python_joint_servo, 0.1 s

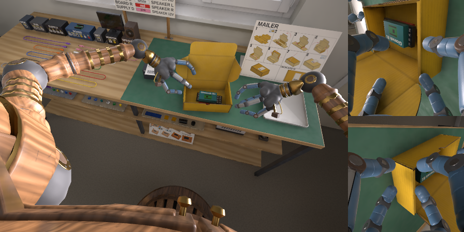R joints 62 61 -92 94 104 -71 -26, 655 -175 854, -6 72 -69, 66 55 51, 54, tips 0 -37 179, 37 0 179, 0 37 179, -37 0 179. L joints 57 72 -102 95 116 -49 -20, 697 121 871, 6 -76 -64, -74 39 -54, 100, tips 0 50 179, 50 0 179, 0 -70 181, -49 -1 178. Torso joints 310. Base. Camera 103 17 1539, 50 14 -86, 26 -97 0
right.servo_j([1.083, 1.070, -1.606, 1.641, 1.814, -1.233, -0.446])
right.gripper.move(0.054)
right.move_thumb(0.000, -0.037, 0.179)
right.move_index(0.037, 0.000, 0.179)
right.move_middle(0.000, 0.037, 0.179)
right.move_ring(-0.037, 0.000, 0.179)
left.servo_j([0.994, 1.263, -1.787, 1.650, 2.026, -0.850, -0.353])
left.gripper.move(0.100)
left.move_thumb(0.000, 0.050, 0.179)
left.move_index(0.050, 0.000, 0.179)
left.move_middle(0.000, -0.070, 0.181)
left.move_ring(-0.049, -0.001, 0.178)
torso.move(0.310)
base.move(0.000, 0.000, 0.000)

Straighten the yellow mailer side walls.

right.servo_j([1.084, 1.070, -1.607, 1.639, 1.812, -1.232, -0.447])
right.gripper.move(0.055)
right.move_index(0.038, 0.000, 0.179)
right.move_ring(-0.038, 0.000, 0.179)
left.servo_j([0.991, 1.260, -1.787, 1.650, 2.023, -0.845, -0.348])
left.gripper.move(0.093)
left.move_thumb(0.000, 0.049, 0.179)
left.move_middle(0.000, -0.061, 0.181)
left.move_ring(-0.050, 0.000, 0.179)
